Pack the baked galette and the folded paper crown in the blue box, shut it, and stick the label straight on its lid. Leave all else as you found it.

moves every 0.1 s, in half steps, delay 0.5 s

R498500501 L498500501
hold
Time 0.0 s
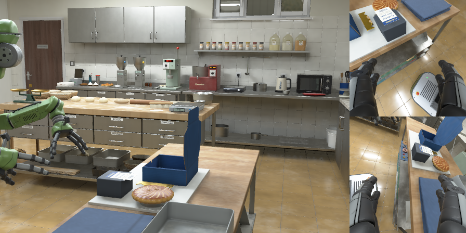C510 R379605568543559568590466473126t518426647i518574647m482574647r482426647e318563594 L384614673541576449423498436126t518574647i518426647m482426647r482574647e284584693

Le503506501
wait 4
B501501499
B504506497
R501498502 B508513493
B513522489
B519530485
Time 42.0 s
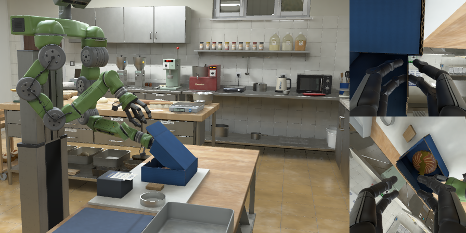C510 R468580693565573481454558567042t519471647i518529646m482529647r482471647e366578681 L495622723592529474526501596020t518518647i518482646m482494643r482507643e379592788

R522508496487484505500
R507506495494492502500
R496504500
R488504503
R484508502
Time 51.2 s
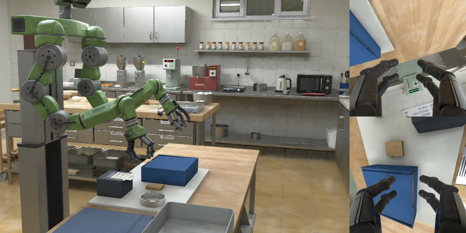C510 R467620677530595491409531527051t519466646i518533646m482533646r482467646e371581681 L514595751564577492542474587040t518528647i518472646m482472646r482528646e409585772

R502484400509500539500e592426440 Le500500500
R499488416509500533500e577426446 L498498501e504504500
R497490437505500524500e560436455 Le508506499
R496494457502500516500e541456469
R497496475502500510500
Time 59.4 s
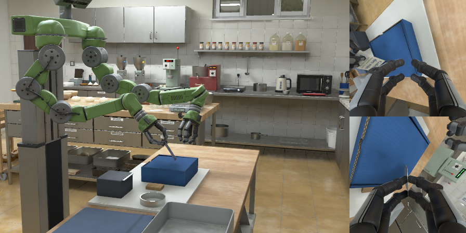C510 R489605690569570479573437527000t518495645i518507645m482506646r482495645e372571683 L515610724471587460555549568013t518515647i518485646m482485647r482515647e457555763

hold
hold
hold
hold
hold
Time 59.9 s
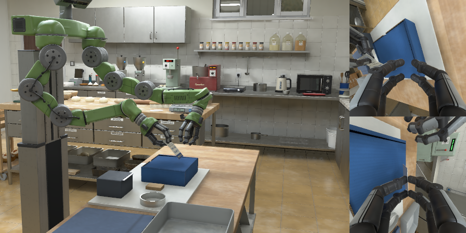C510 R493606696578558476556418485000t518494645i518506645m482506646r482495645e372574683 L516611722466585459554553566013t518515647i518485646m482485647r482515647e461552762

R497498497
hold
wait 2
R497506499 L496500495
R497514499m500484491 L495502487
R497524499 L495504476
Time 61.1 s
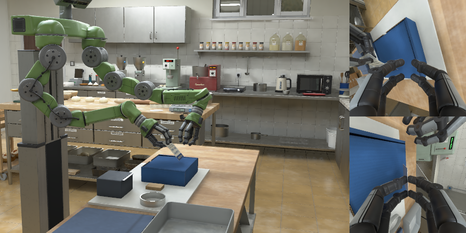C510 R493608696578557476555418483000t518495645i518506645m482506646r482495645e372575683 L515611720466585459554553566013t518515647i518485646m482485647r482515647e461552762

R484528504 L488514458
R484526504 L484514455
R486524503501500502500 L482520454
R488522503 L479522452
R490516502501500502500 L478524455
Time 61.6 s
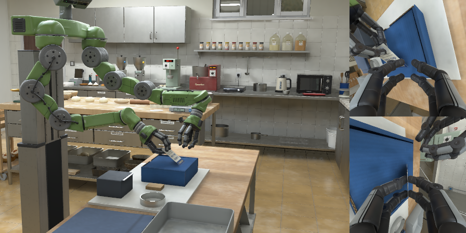C510 R492616696578557476555418484000t518494645i518506645m482506646r482495645e371578683 L514613711467584458553554566013t518515647i518485646m482485647r482515647e461552758

R492510501 L479524459
L484522470
R498500501501500502500 L488520481
R500500500503500507500 L490520491
R500500500504500516500 L491518495
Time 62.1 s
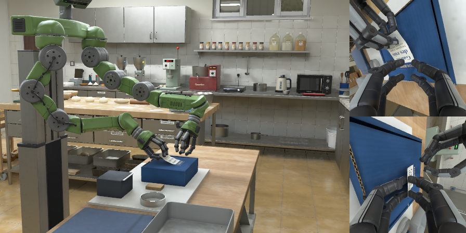C510 R489623697578558476556419483000t518494645i518506645m482506646r482495645e369579682 L510619699466584458553554566013t518515647i518485646m482485647r482515647e460552752

R500500500507500528500 L495514498
R500500500510500535500 L496508500
R503500501512500541500 Lt500503501
R503502501512500542500
R502500499511500539500 Lt500505502r500503501
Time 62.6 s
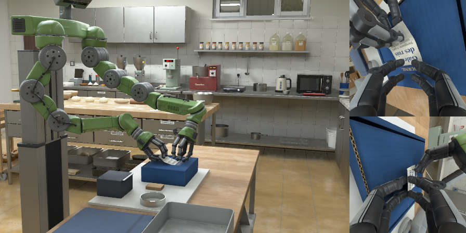C510 R488624697575562477559421482000t518494645i518506645m482506646r482495645e369579682 L507625693467584458553554566013t518515647i518485646m482485647r482515647e459553748

R500500500509500529500
R498500501505500517500 Lt500506502r500504502
L493504498t499507502r500505502
Lt499508503r500506502
Lt499508503
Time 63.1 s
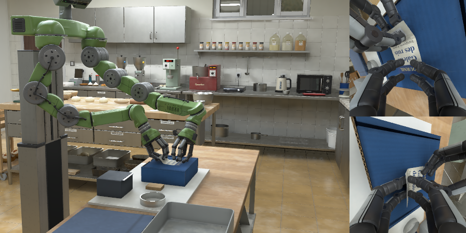C510 R488626697552584483580445476000t518494645i518507645m482506646r482494645e380574685 L507626693467585458553553566010t519512645i518485646m482485647r482513646e459553748

R498498501 Lt500509503r500506502
Lr500506503
Lt500509503r500507503
R498500501 Lt500510503
Rt500504498i500491496m500487493r500509496
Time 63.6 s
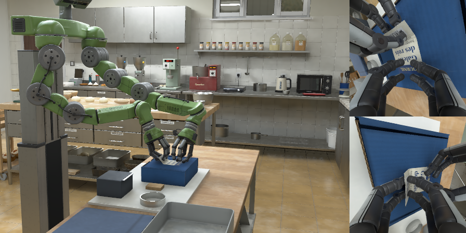C510 R488626697543589486585455474000t518494645i518507645m482506646r482494646e387571686 L507626693467585458553553566011t518512645i518485646m482485647r482513646e459553748

Rt500502499i500496498m500494497r500504498 Lt499510503
R496500500t500499500i500501500m500501500r500499500 Lt499510504r500507502
Rt500499500m500501500
Rt500498500i500502500m500502500r500498500 Lt500511504
Rt500498500i500502500m500502500r500498500 L494508502r500507502
Rt500495500i500505500m500505500r500495500 Lr500507502
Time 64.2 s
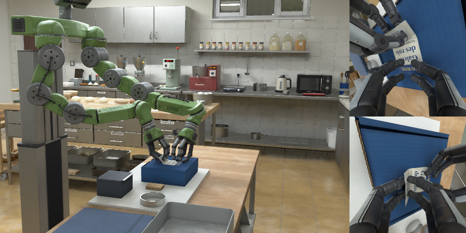C510 R488626697543589486586455474000t518494645i518507645m482506646r482494646e387571686 L507626692467585458553553566012t519514646i518485646m482485647r482514646e459553748

Rt500487501i500511501m500511501r500487500
Rt500479500i500516501m500516501r500479500 Lt500512504
Rt500477500i500515501m500515501r500477499 Lr500508502
R492498501500500500500t500478500m500511500r500479499 Lt499513504
Rt500482500r500481499
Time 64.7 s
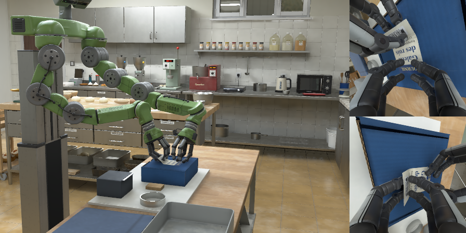C510 R488626697543589486586455474002t518491646i518509645m482509646r482491646e387571686 L507625692467585458553553566012t518514646i518485646m482485647r482514647e459553748

Rt500486501r500485499 Lr500508503
R496508500499500503500t500496502r500498501 Lt499513503
R496508500500500504500t500500502r500502502 Lr500506502
R494506500500500506500t500501502r500503502 Lt500512503
R494504500500500506500t500502502r500503502
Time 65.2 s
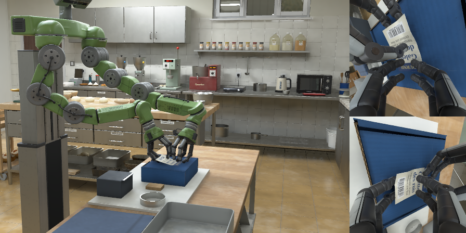C510 R489625697544589487585454474037t518473645i518526647m482526647r482474646e387571686 L507625692467585458553553566012t519513646i518485646m482485647r482515646e459553748

R494502500500500506500t500502501r500503501 Lr500506502
R490500502502500506500t500502500i500494499m500494499r500505500 Lt500511503r500506502
R488498503502500506500t500506499i500489497m500488497r500510498
R488496503502500506500t500499500i500501500m500501500r500501500 Lr500505502
R486496503500500506500t500498501r500498501
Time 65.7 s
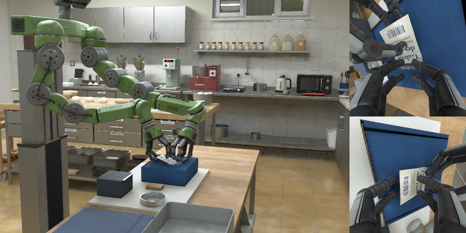C510 R487625697541590487587457474041t518471645i518528647m482528647r482469646e387571686 L507625692467585458553553566014t518515646i518485646m482485647r482516647e459552748

R488496503500500506500r500495501 Lt500510503
R489494504
R491494504
R493496503
Lr500506501
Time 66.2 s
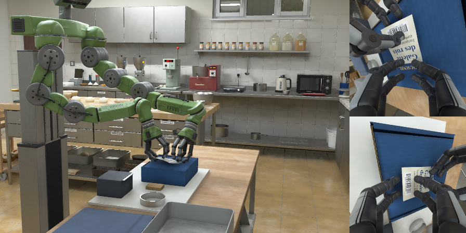C510 R485624698536593489589462473032t518475646i518523646m482523646r482476646e387570686 L507625692467585458553553566014t518515646i518485646m482485647r482515647e459553748

hold
hold
Lt501510503
Lr500505502
R500500500 Lt501509503
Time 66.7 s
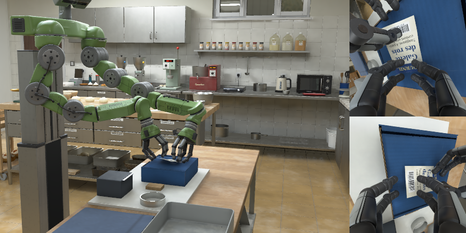C510 R482623699534593489589464473039t518472647i518527646m482528646r482472646e386569686 L507625692467585458553553566013t518515646i518485646m482485647r482515647e459553748

Lt500509503
hold
R500500500
hold
hold
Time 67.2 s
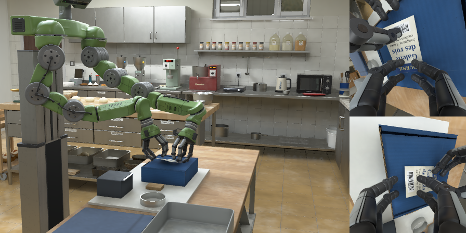C510 R482623699534593489589464473039t518472647i518527646m482528646r482472646e387569686 L507625692467585458553553566013t519515646i518485646m482485647r482515647e459552748

R498500494499502498500t500502500i500499500m500499500r500501500
R495500487500502494500t500505500i500495500m500495500r500505500
R489502478498504490500t500505500 Lt500509503r500505502
R486502471496506489500t500505500i500495500m500495500r500505500
R492502469495506487500t500502500i500498500m500498500
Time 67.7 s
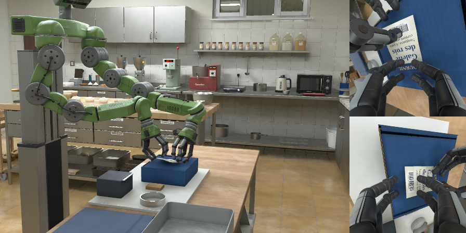C510 R482623699534593489589464473039t518472647i518527646m482528646r482472646e387569686 L507625692467585458553553566013t519514646i518485646m482485647r482515647e459553748

R500502472495504487500t500506498i500493498m500493498r500508498
R508504477496504489500t500501500i500499500m500499500r500501500 Lr500504501
R515502483497504493500
R513502489498502494500t500498501r500498501 Lt500508503
R510500494
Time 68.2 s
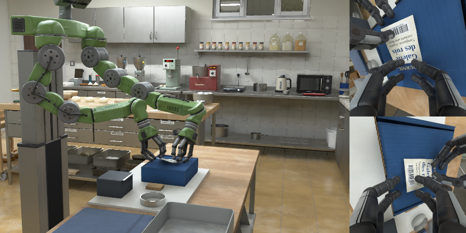C510 R481624694540591486586458471028t518478647i518522646m482523646r482477646e382571685 L507625692467585458553553566013t519514646i518485646m482485647r482515647e459553748

Rt500499500
R502498499501500497500
R497500499
hold
Rt500503500i500498500m500498500r500503500
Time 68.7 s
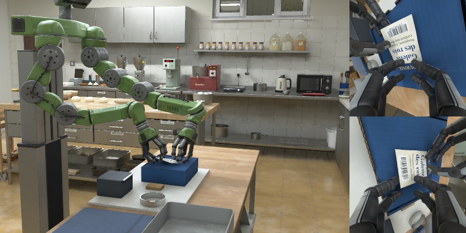C510 R483624689546587482582451470025t518480647i518521646m482521646r482479646e379572684 L508625692467585458553553566013t519514646i518485646m482485647r482515646e459553748

Rt500505500i500496500m500496500r500505500
R500500500501500502500t500505500i500496500m500496500
R500502500t500505500i500496500m500496500r500505500 Lt499509503
R500502500501500504500t500505500i500496500m500496500r500505500
R500502500500500504500t500505500i500496500m500496500r500505500
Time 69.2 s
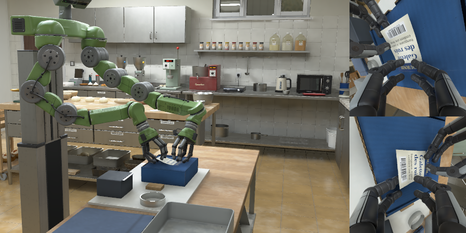C510 R484624689547586482581450470026t518479647i518521646m482521646r482479647e379573684 L508625692467585458554553566013t519514646i518485646m482485647r482515646e459553748

R502502499500500504500t500505500i500496500m500496500r500505500 Lr500505502
R503504501501500504500t500505500i500496500m500496500r500505500 Lt500509503
R502504499501500504500t500505500i500496500m500496500r500505500
Rt500505500i500496500m500496500r500505500
R500502500501500502500i500495500m500495500r500505500
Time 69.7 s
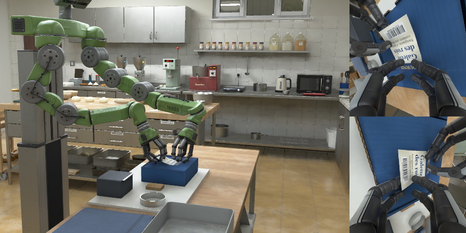C510 R484625689545587483582452470012t518487647i518515646m482516646r482486647e380572684 L507625693467585458554553566013t518514646i518485646m482485647r482515646e459553748

Ri500495500m500495500 Lt500510503
Ri500500499m500495500
Rt500503498i500496498m500497498r500504498
Rt500507496i500490495m500492495r500510495
Rt500510495i500484493m500487493r500515492
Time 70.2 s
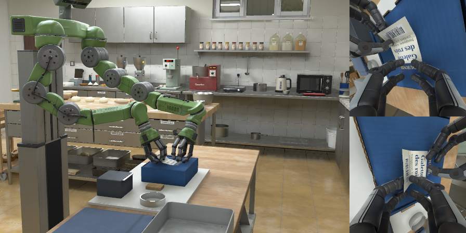C510 R484625689543589483583454470000t518494647i518510647m482510646r482493647e382572684 L507625693467585458553553566013t518514646i518485646m482485647r482515647e459553748

Rt500510495i500483492m500486493r500515492
Ri500484493
hold
R497498499500496500500
R498500494500492500500
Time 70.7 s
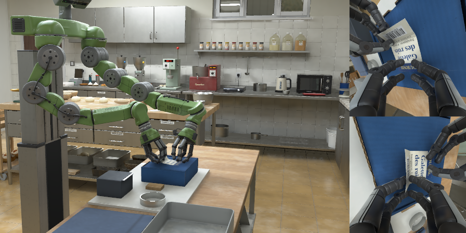C510 R484626689543589484584454469000t518495646i518510647m482507646r482495647e382572684 L507625692467585458553553566013t518514646i518485646m482485647r482515647e459553748

R497500493500490500500
R498500494500492500500 Lt501510503
R498500494
R497500497500498500500
R497500497
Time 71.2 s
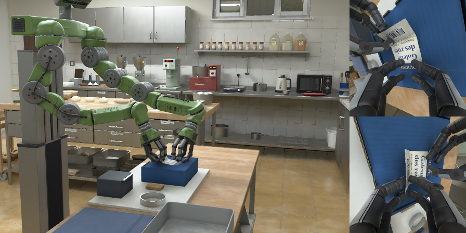C510 R485625689543589484584454471000t518496646i518509646m482507646r482496646e382572684 L507625693467585458553553566013t518514646i518485646m482485647r482515647e459553748

Lt500510503
hold
hold
L490508497
L487508490
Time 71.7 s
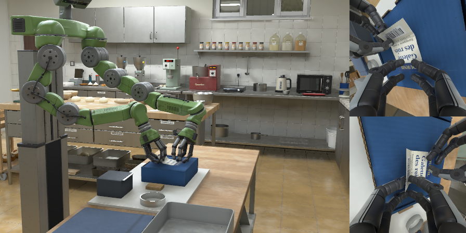C510 R485626688544589487585454475000t519496646i518509646m482507646r482496646e381572683 L508625692467585458553553566013t519514646i518485646m482485647r482515647e459553748

L484510481
L479510469
L477512464t499508502
L477512464r500503501
L479512474
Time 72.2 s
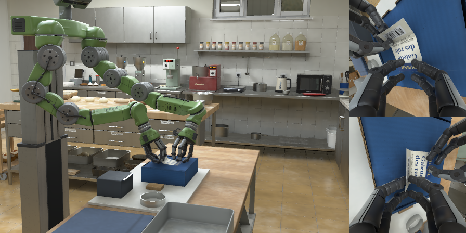C510 R485626688544589486585454475000t519496646i518509646m482507646r482496646e381572683 L507625692467585458553553566014t519515646i518485646m482485647r482515647e459553748

L482510481t500507503r500503501
hold
Lt500506503r500502501
hold
Lt500506503
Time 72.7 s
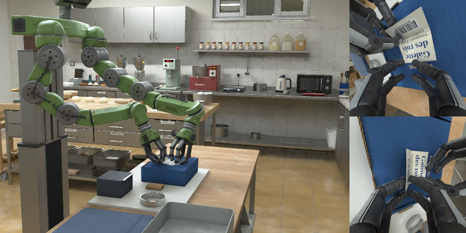C510 R485626688544589486585454475000t518496646i518509646m482507646r482496646e381572683 L505625685467585458554553566015t518516646i518485646m482485647r482516647e458552744

Rt500507497i500488495m500490496r500511495
Rt500502499i500496498m500496498r500504498 Lt500506502
Rt500499500i500501500m500501500r500499500 Lt500506502r500501500
Rt500499500i500501500m500501500r500499500
Rt500498500i500502500m500502500r500498500 L490510497t500505502
Rt500497500i500502500m500502500r500498500
Rt500492500i500506500m500505500r500494500
R499500498t499485500i500511500m500511500r500488500
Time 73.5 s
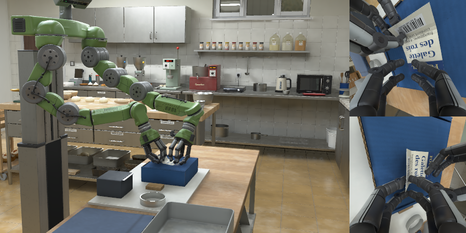C510 R485626688544589486585454475000t519496646i518509646m482507646r482496646e381572683 L504625684467585458554553566014t518515647i518485646m482485647r482516647e458552743

Rt499477499i500515500m500516500r500483500
Rt499474499i500514500m500516500r500483500
Rt500484500i500508500m500510500 Lr500502501
Rt500489501
Rt500492502i500499500m500499500r500499500
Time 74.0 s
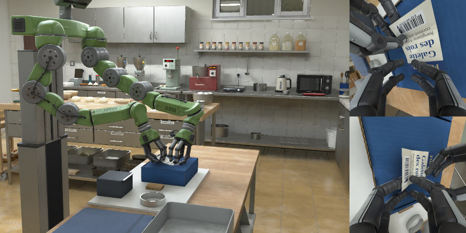C510 R485626688544589486585454475004t519492646i518512646m482511646r482492646e381572683 L504625684467585458554553566013t518514646i518485646m482485647r482515647e458551743

R496504500500498504500t500500502i500493499m500492499r500506499
R496502501500498506500t500505501i500487497m500487497r500512497 Lt500507503
R496500501500500506500t500507500i500486496m500486496r500514496
R496498501502500506500t500498502i500506501m500506502r500494502
R493496503502500506500m500511503r500489503
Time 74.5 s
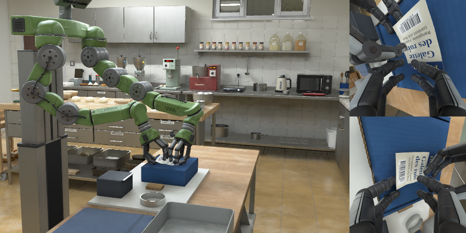C510 R485625688544589487585454474040t518472644i518528647m482528646r482474646e381572683 L504625683467585458554553566013t518514646i518485646m482485647r482515646e458551743

R490496502503500507500
R488496503
R488496503502500506500r500498500
R487496505500500506500
R488494503 Lt500508502r500501501
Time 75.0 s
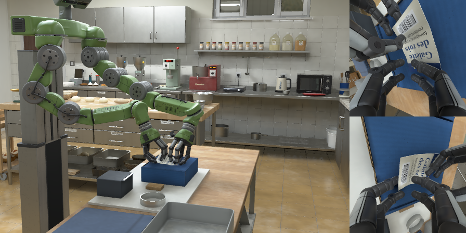C510 R484625688540591488587458475024t518477645i518517644m482517644r482484644e383571684 L504625683467585458554553566013t518514646i518485646m482485647r482515646e458551743

R489494504501500502500
R491496504
R494496502
Lr500502501
hold
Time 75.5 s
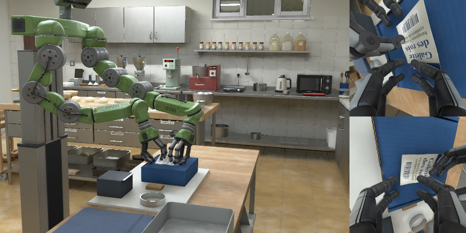C510 R482624689536593489589462474039t518472647i518527647m482528647r482473647e383570684 L504625683467585458553553566013t518514646i518485646m482485647r482515646e458551743

hold
R498494501498498494500 L493500503t500514502i500494500m500494500r500509501
R498488505497498486500 L494488507t500522502i500488500m500488500r500516501
R496478510495496476500 L499472520t500529500i500484500m500484500r500524499
R497470514492494469500 L507460534t500528499i500486500m500486500r500520499
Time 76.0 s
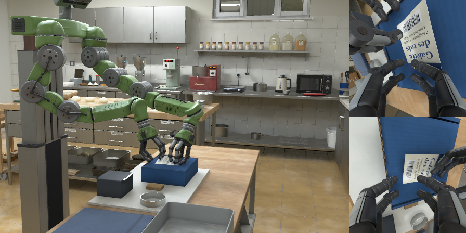C510 R480623690535593489589464474040t518472647i518528647m482528647r482472647e382570684 L504625683467585458553553566013t518514646i518485646m482485647r482514647e458551743

R504470516492494469500 L515460559t501519498r500507499
R516474513493494472500 L523464579t500498500i500496500m500496500r500499500
R537486507495496483500 L528472599t500488501r500496500
R556496501 L533474605t500487501r500497500
R565506496499500498500 L532478608t500492500r500498500
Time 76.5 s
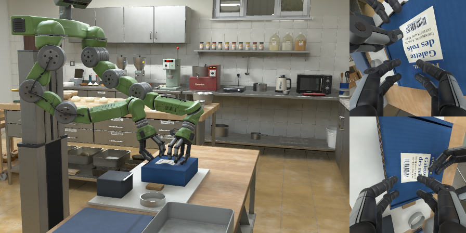C510 R480621690543590488586455476040t518472647i518528647m482528647r482472647e377571683 L504623684467585458553553566039t518531647i518475646m482476647r482528647e456553744

R563514490 L534478607
R551524488 L529476605502500499500
R537528490 L524474598503500497500
R515528494 L511478582504500490500
R495524498 L501480562508500482500
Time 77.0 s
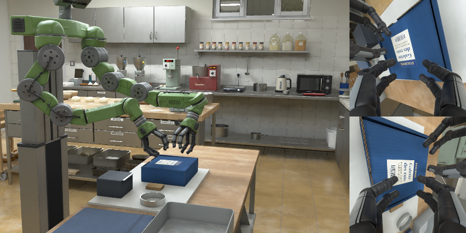C510 R487616693559579485577439482040t518472647i518528647m482528647r482472647e376573683 L511614704467585458553553566054t519537647i518467646m482467647r482534647e458553755

R474516504 L489482543511500472500
R456508509 L484482530513500467500
R448506514 L479484523514498464500e432558501
R449504518e478506498 L478486521514498464500e434558500
R466504524t500496500e478502498 L481486523515498466500
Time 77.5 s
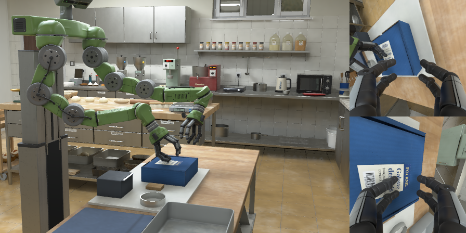C510 R500622690559579485577439482040t518472647i518528647m482528647r482472647e386573685 L519609730470586458555551566050t519533646i518467646m482467647r482533647e460551766

R487504527t500496501 L483486522515498466500
R513504523t500495501 L483488522514498464500
R532502511500500500500r500498500 L482488524514500464500
R547502499r500498501 L482488524515500466500
R556504489t501495501 L482488524515498466500
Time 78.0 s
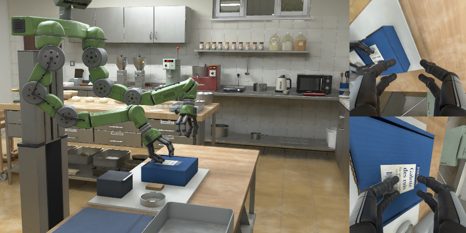C510 R490624693560579486577439482037t518475646i518528647m482528647r482473646e378575684 L516605739497595468565526571050t519533646i518467646m482467647r482533647e444564769

R559504481 L483488522514498464500
R558506479t500495501r500499500 L483488522514498464500
R556506478t500495502 L483488522515498466500
R551506476 L482490520513498469500
R533506470t500494502 L487492516510498477500
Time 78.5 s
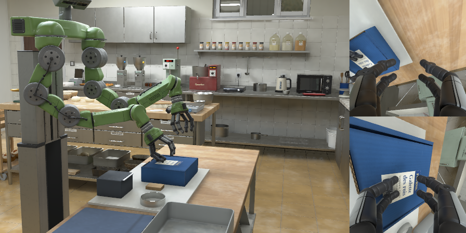C510 R495624697560579486577438482038t518473646i518528647m482528647r482472646e383574686 L513602746528594479568496573050t519533646i518467646m482467647r482533647e427576770

R511508468 L493494509507498484500
R483508474 L497498503503500492500
R462508485
R445508498t499493501
R439506509t499492502 L496498500
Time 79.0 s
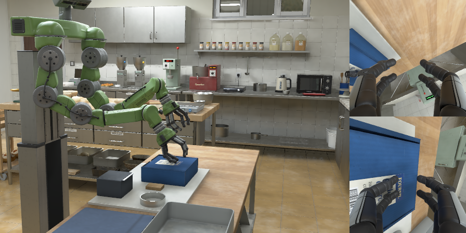C510 R508623693560579486577439482038t519473646i518528647m482528647r482473646e396572687 L510599751553584490562470573050t519533646i518467646m482467647r482533647e410585772

R449506512
R464506508t500491502
R480508504
hold
Rt500491501
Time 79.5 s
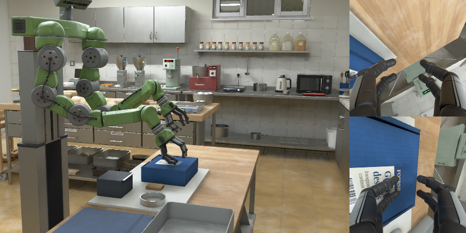C510 R507623688560579486577438482038t519474646i518528647m482528647r482473646e392573685 L510598753561579493558461572050t519533646i518467646m482467647r482533647e405586773

hold
hold
R502506495
R512506491498500501500t501490501
R524508484
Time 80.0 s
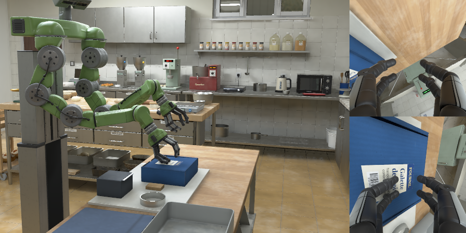C510 R498623690560578486576438482038t518473647i518528647m482528647r482472646e385574685 L509598753561579493558461572050t519533646i518467646m482467647r482533647e406586773

R535510475496502501500
R541510469t500494502
R539510467496500501500
R526510468496500501500
R507510469t499494502
